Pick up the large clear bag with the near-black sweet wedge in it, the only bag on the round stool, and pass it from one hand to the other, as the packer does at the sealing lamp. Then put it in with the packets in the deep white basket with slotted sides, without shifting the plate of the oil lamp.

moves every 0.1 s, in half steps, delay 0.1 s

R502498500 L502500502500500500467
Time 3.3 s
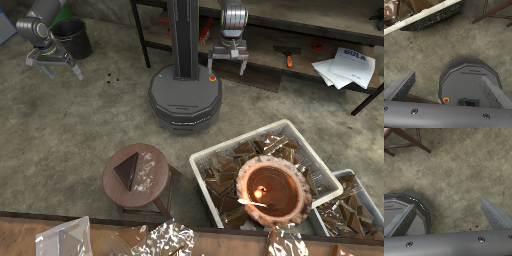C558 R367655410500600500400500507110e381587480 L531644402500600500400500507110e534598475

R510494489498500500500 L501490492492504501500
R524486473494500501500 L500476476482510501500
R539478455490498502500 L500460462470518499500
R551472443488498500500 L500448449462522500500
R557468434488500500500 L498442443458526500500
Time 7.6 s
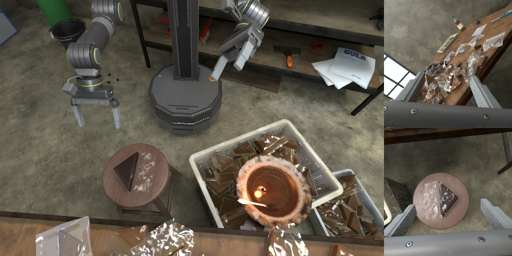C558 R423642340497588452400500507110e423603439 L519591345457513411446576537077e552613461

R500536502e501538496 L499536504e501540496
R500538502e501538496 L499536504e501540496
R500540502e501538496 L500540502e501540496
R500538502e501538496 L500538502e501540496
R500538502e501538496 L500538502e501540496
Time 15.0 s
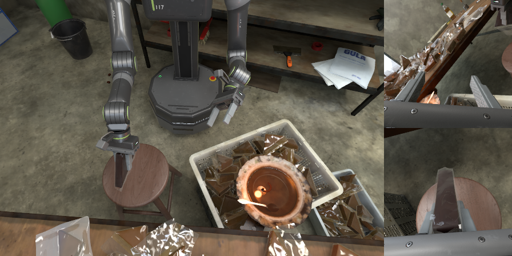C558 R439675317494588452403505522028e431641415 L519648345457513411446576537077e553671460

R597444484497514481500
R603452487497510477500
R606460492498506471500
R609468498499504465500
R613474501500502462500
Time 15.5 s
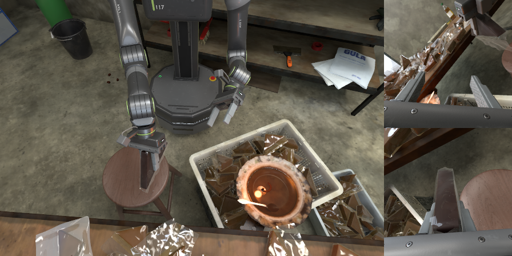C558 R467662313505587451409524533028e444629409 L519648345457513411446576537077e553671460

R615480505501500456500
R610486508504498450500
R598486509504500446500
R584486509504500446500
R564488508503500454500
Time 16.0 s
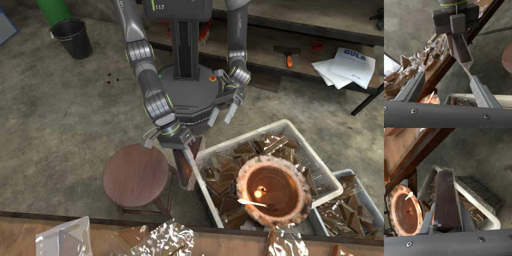C558 R498658313541578453428559536028e451625408 L519648345457513411446576537077e553671460

R544490507503502466500
R521494505501502480500
hold
hold
hold
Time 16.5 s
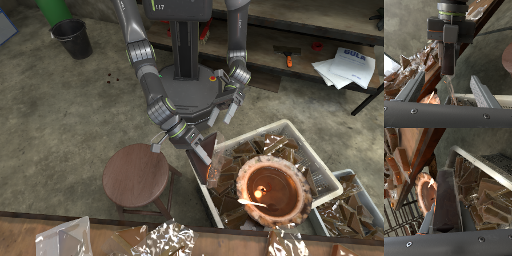C558 R509656314560566454446575538028e451626409 L519648345457513411446576537077e553671460

hold
hold
hold
R497494506
hold
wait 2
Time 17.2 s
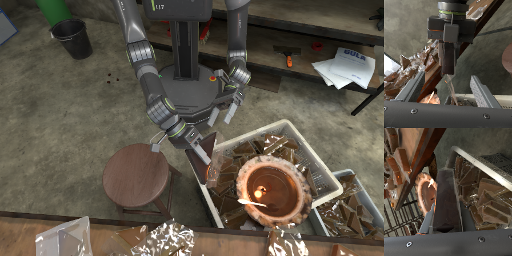C558 R508656314560566454446575538028e451626409 L519648345457513411446576537077e553671460

L490500484
L481504465
L473506451
L470506445500502502500
L473506449
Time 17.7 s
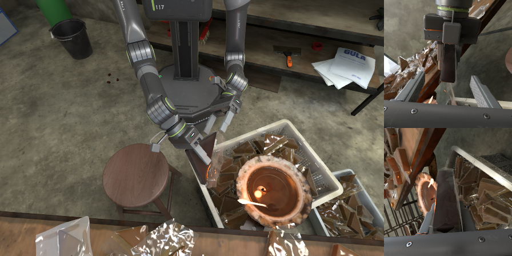C558 R508656314560566454446575538028e451626409 L515650337456513411446575537077e549671454

L476504456
L478504460
L479504463
L482502469
L485500478
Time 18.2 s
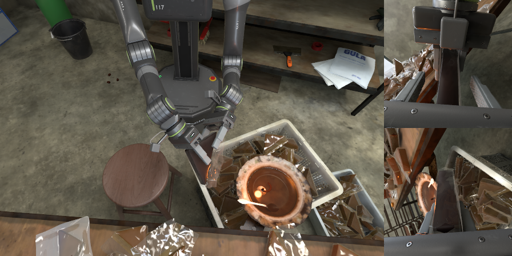C558 R508656314560566454446575538028e451626409 L509651324456513411446575538077e544667443

hold
L498498500
L500498502500500500460
L498498502500500500460
L498498502500500498460
hold
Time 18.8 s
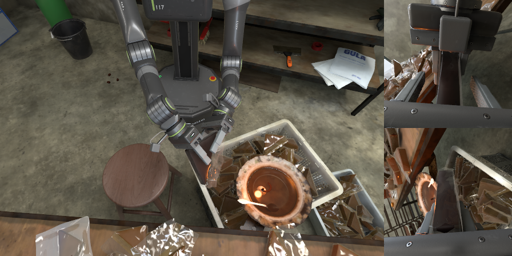C558 R509656314560566454446575538028e451626409 L507652322456513411446575538077e543666440

hold
L500496502500500500460
L500496502500500500460
L499498504498500500463
hold
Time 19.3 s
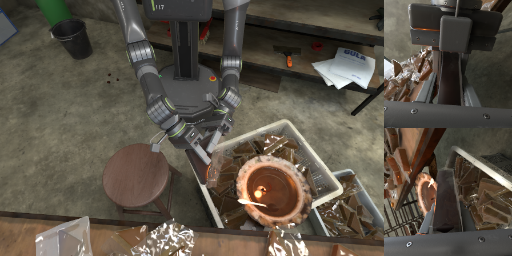C558 R509656314560566454446575538028e451626409 L508652322456513411446575538037e543666440

L498498502
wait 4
L498496502
L497494504
hold
hold
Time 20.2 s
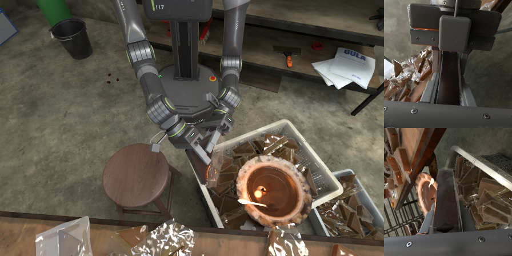C558 R508656314560566454446575538028e451626409 L508652322456513411446575538028e543666440

R498498502500500500500
hold
R500498502500500500540
R499498504500500500540
R499498504500500500540
R499498504500500500540
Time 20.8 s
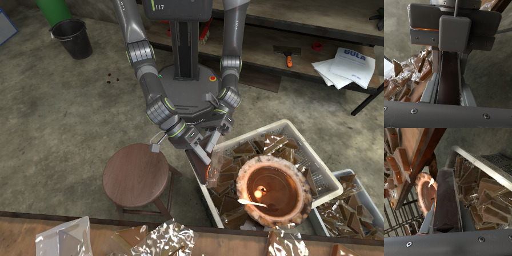C558 R508656314560566454446575538029e451626409 L508652322456513411446575538028e543666440

R497498504500500500535
R497498504
hold
hold
R493490509 L505496509
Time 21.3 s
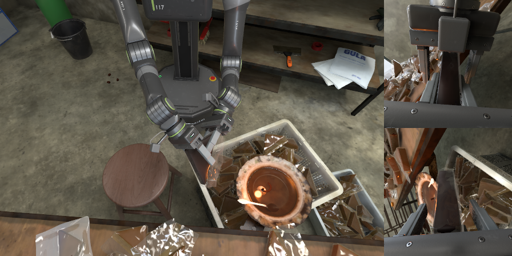C558 R509656314560566454446575538071e451626409 L507652322456513411446575538028e543666440

R479476519 L516498525
R463462529 L534502544502502498500
R450452537 L552506558505508493500
R434452537 L563512562512518486500
R418460534 L566518559520530477500
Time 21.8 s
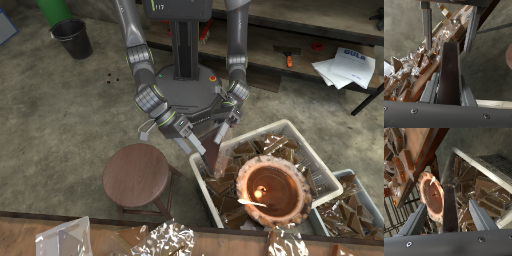C558 R499647321560566454446575538071e448633412 L517654332453519414451576543028e551668447

R413472525 L571522555525536471500
R423484517 L574520558527538470500
R446490510 L582512561527538468500
L591502564525536467500
R495498503 L600496564525532467500
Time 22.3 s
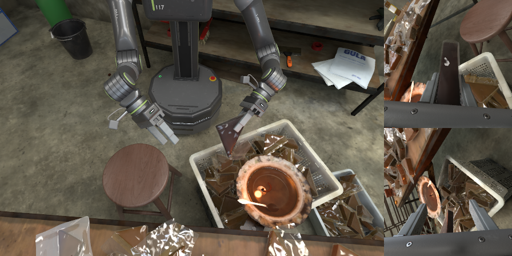C558 R481642325560566454446575538071e436640414 L538659349438553442492569572028e584657447

L607492555523526467500
R498498502 L611488539517518468500
L616490522513508470500
L619496502506498473500
R498498502 L618504479500486474500
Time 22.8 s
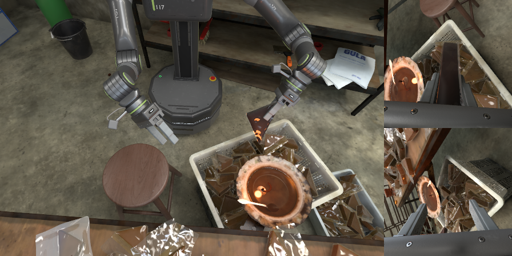C558 R481642325560566454446575538071e435640414 L568658359449578464523553582028e608636448

L613514462492478473500
L607524449486472474500
L603534445482470475500
L600542442478468472500
L588550442476470472500
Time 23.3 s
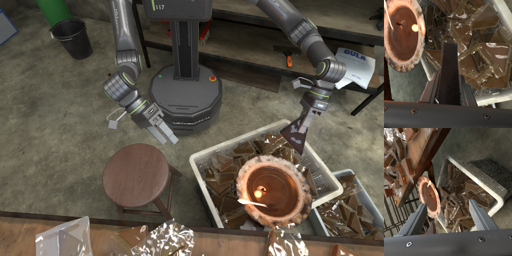C558 R481642325560566454446575538071e435640414 L599665347480583448518556581028e612631448

L569556444479476477500
L549560445484482483500
L528558448489490490500
L513558451493496495500
L505556454496498497500
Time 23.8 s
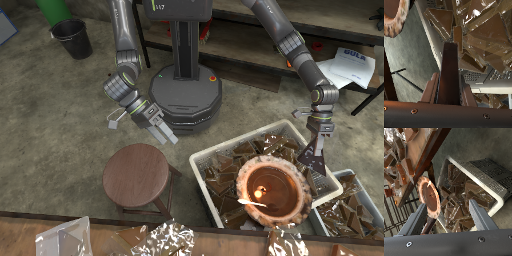C558 R481642325560566454446575538071e435640414 L614682332502576435514564575028e602640441

L500550460
L497538467
L497524479
hold
L496496499
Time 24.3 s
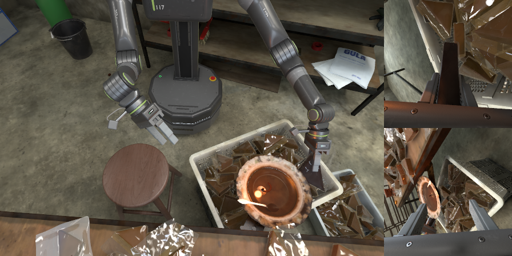C558 R481642325560566454446575538071e435640414 L615695323503576435514564575028e592641428

hold
hold
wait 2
L497492504
hold
hold
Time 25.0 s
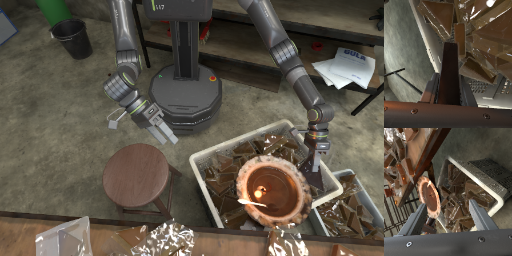C558 R481642325560566454446575538071e435640414 L615694323503576435514565575028e592641428

hold
L498496502
L498500502
L498504502
L497506504
L497506504
L499506504
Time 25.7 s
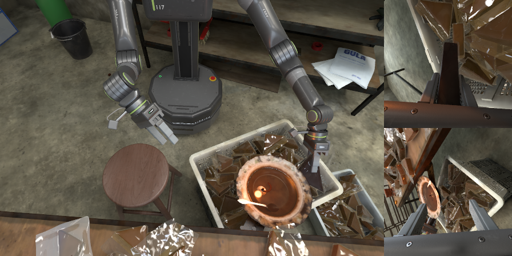C558 R481642325560566454446575538071e435640414 L615696322503575434514565575028e591641428

L500506502
L498506502
L498504502
L500504502
L497504504
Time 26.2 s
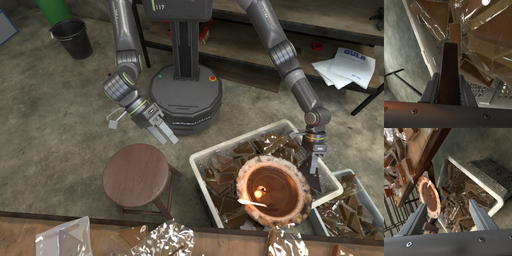C558 R481642325560566454446575538071e435640414 L615699322503576435514565575028e590641427

L497506504
L497506504
L498504502
L498494502
hold
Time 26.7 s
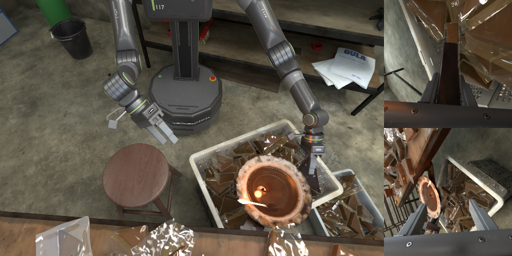C558 R481642325560566454446575538071e435640414 L615702323504575434514565575028e589642426

hold
hold
hold
hold
L500502502
L500506502500500500527
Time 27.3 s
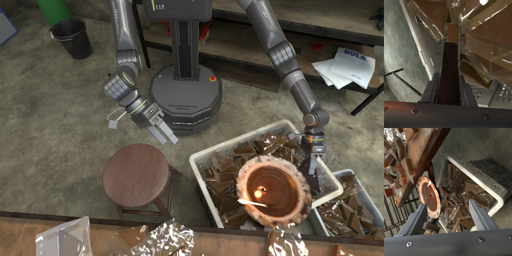C558 R481642325560566454446575538071e435640414 L615701323504575434514565575028e589641426

hold
L498504502
hold
hold
hold
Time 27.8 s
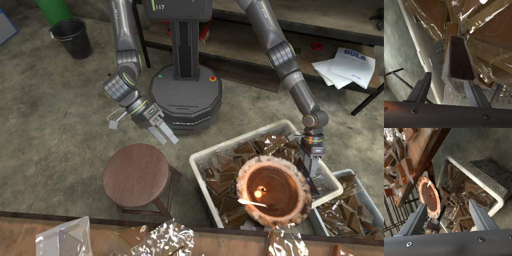C558 R481642325560566454446575538071e435640414 L615703322504575434514565575055e588641425

L499494506
L498486516
L498476526
L498466538
L497458546
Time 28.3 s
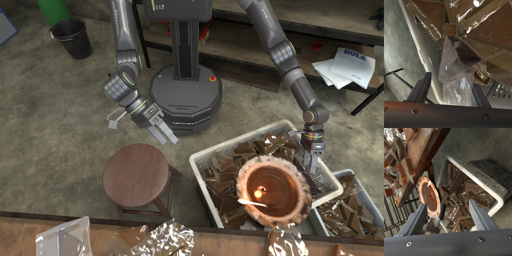C558 R481642325560566454446575538071e435640414 L615699326504576435514565575056e591643430

L497454548
L499446548
L498428552
L496414552
L495420544
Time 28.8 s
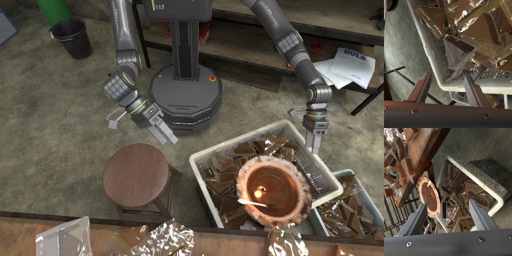C558 R481642325560566454446575538071e435640414 L614683340504575434514565575055e603643447

L495436534
L497462518
L499486506
hold
hold
hold
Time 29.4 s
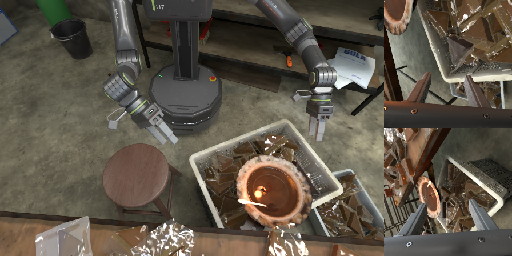C558 R481642325560566454446575538071e435640414 L614673346503576435514564575055e611635455

hold
L500498502
L502500502
hold
hold
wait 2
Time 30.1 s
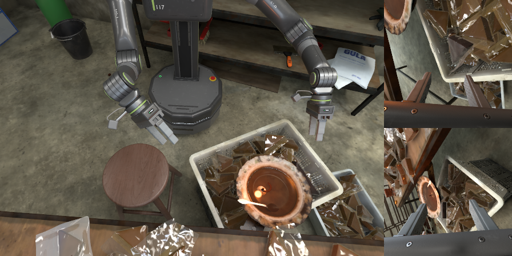C558 R481642325560566454446575538071e435640414 L614673346503576435514565575055e611635455

hold
hold
hold
hold
hold
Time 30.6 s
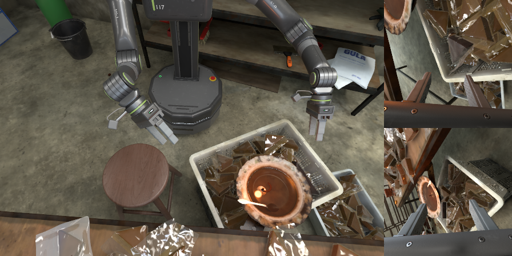C558 R481642325560566454446575538071e435640414 L614673346503576435514565575055e611635455

done
